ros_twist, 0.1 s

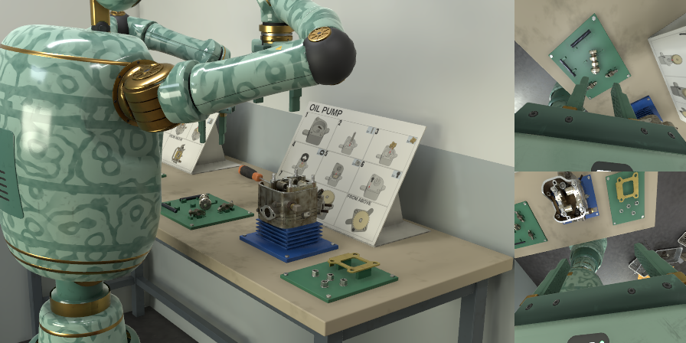R 347 -222 356, 0 0 -100, 0 -100 0, 110. L 451 184 191, -1 2 -100, 67 -75 -2, 39. Base. Camera -551 -1404 606, 57 78 -26, 81 -58 1

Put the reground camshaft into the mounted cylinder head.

right_twist: {linear: {x: 0.000, y: 0.000, z: 0.000}, angular: {x: 0.00, y: 0.00, z: 0.00}}
right_gripper: {position: 0.110}
left_twist: {linear: {x: -0.064, y: -0.030, z: -0.229}, angular: {x: -0.01, y: -0.02, z: 0.73}}
left_gripper: {position: 0.039}
cmd_vel: {linear: {x: 0.000, y: 0.000}, angular: {z: 0.00}}
